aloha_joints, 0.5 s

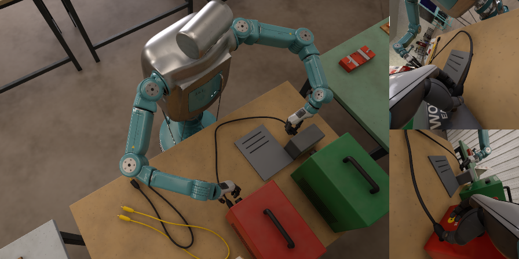R joints 66 52 -55 94 89 -60 -61, 571 -232 116, 37 -4 -93, 10 100 0, 36, tips 16 21 124, 21 73 125, 4 72 125. L joints 79 55 -80 85 117 -63 -97, 524 244 64, 29 -10 -95, 32 95 0, 17, tips 18 -33 123, 19 -67 124, 4 -64 126. Torso joints 268. Base. Camera 674 -480 1334, -33 25 -91, 63 77 -1
[1.370, 0.953, -1.403, 1.478, 2.036, -1.093, -1.693, 0.18, 0.018, -0.033, 0.123, 0.019, -0.067, 0.124, 0.004, -0.064, 0.126, 1.156, 0.904, -0.959, 1.632, 1.551, -1.053, -1.071, 0.38, 0.016, 0.021, 0.124, 0.021, 0.073, 0.125, 0.004, 0.072, 0.125, 0.268, 0.000, 0.000, 0.000]

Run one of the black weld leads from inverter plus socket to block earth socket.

[1.378, 0.909, -1.393, 1.402, 2.043, -1.124, -1.721, 0.02, 0.016, -0.064, 0.109, 0.020, -0.047, 0.117, 0.005, -0.048, 0.119, 1.156, 0.902, -0.959, 1.629, 1.551, -1.054, -1.072, 0.38, 0.015, 0.021, 0.124, 0.021, 0.073, 0.125, 0.004, 0.073, 0.125, 0.268, 0.000, 0.000, 0.000]
